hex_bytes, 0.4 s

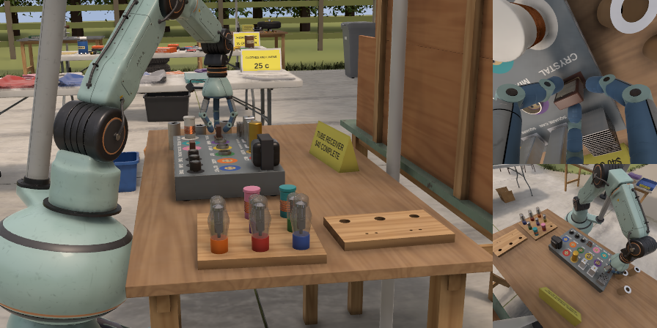R -91 364 1801, -1 100 -4, 79 3 61, 31, tips 0 -24 146, 20 12 146, -21 12 146. Base. Camera 459, 0 26 97, 100 2 0

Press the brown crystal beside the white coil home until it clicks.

7F77F76F2800800800C3F800800800800800800800800800800800800
